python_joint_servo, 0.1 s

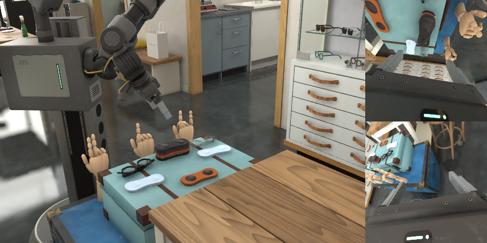R joints 72 40 -57 124 -63 -7 -66, 496 -69 311, 25 74 -62, 83 -49 -25, 110. L joints -16 141 8 140 -73 25 -86, 266 502 350, -28 38 -88, -81 -59 -1, 110. Torso joints 584. Camera 1413 793 789, -91 -17 -38, -17 99 -5
right.servo_j([1.259, 0.707, -1.003, 2.166, -1.101, -0.115, -1.155])
right.gripper.move(0.110)
left.servo_j([-0.271, 2.459, 0.135, 2.442, -1.272, 0.433, -1.493])
left.gripper.move(0.110)
torso.move(0.584)

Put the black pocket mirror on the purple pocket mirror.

right.servo_j([1.258, 0.707, -1.002, 2.166, -1.100, -0.115, -1.156])
left.servo_j([-0.273, 2.460, 0.141, 2.441, -1.276, 0.440, -1.493])
